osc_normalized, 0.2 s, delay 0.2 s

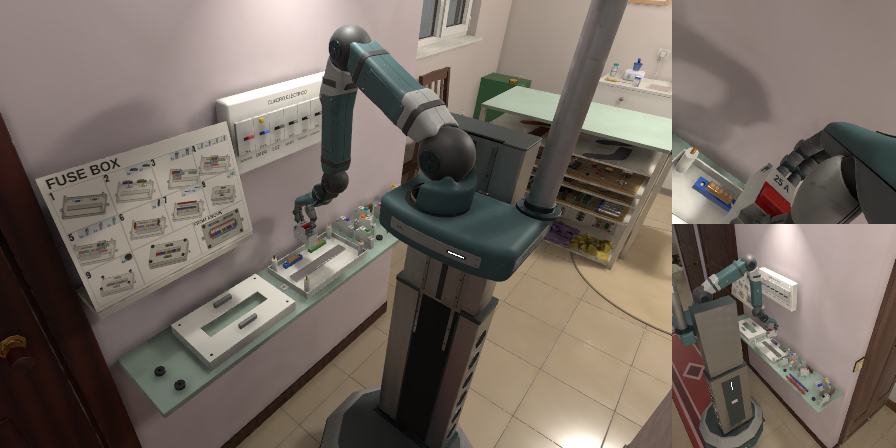R -2 -456 169, -1 -2 -100, -11 -99 3, 39, tips 16 19 124, 21 73 125, 4 73 125. Base. Camera 789 360 936, -63 -54 -56, -67 74 3

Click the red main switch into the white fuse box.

[0.063, 0.041, -0.122, 0.000, 0.010, 0.045, 0.49, 0.000, 0.000, 0.000, 0.000, 0.000, 0.000, 0.000, 0.000, 0.000, 0.000, 0.000, 0.000]
